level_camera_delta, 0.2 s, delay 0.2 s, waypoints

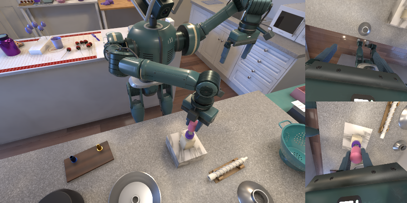R 162 479 322, 1 100 0, 71 0 -71, 30. L 371 349 600, 0 100 0, -94 0 -34, 110. Base. Camera 705, 1 73 68, 100 -1 0

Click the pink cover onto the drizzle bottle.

R500520499500499501471 L500500500 B500500500
